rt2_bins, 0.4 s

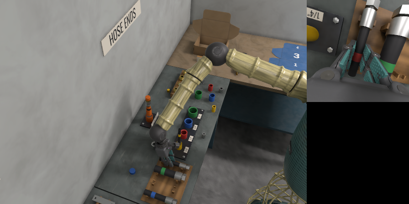R 736 5 34, -26 4 -97, 15 99 0, 21. Base. Camera 555 838 1388, 20 -66 -72, -97 -25 -4

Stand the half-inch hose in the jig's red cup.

0 128 127 157 134 120 134 255 128 128 128
